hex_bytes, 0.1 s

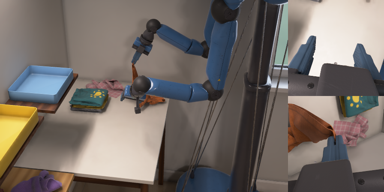R -48 947 1958, -44 89 7, -88 -45 14, 2. L -60 991 1631, -24 72 65, 96 26 7, 69. Base. Camera 1232, 0 51 86, 100 0 0

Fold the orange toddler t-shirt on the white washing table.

85287774A76F7F87F7FE580080080080080080044D800800800
